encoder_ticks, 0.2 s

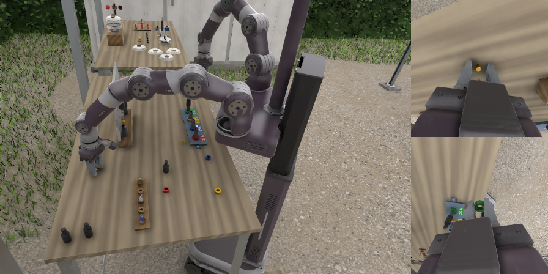R joints 30 24 29 94 0 33 5, 399 -380 154, -1 0 -100, -57 -82 0, 23. L joints 21 69 16 51 1 44 -15, 552 375 17, 0 -1 -100, 11 -99 1, 35. Torso joints 812. Base. Camera -107 1007 815, 25 -77 -59, -93 -36 8
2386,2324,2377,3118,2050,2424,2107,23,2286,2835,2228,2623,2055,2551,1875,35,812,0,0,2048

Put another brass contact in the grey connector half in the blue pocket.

2386,2324,2377,3118,2050,2424,2107,1,2285,2828,2233,2631,2051,2542,1880,0,812,0,0,2048
